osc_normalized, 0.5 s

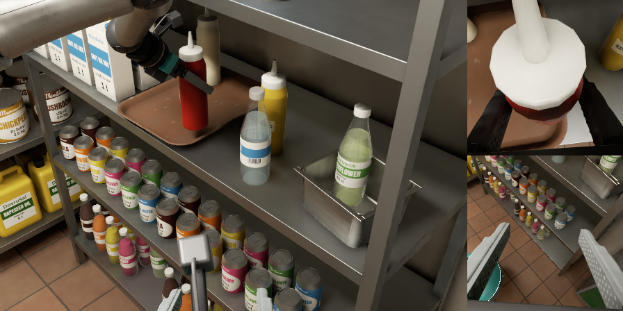R 399 -97 244, 2 82 -58, 100 0 3, 80. L 326 569 144, 53 47 -70, 67 -74 1, 60. Camera 421 -452 693, -1 81 -59, 100 1 0

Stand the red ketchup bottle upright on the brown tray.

[0.000, 0.000, 0.000, 0.000, 0.000, 0.000, -1.00, -0.426, 0.511, -0.087, 0.001, -0.002, 0.167, -0.43]
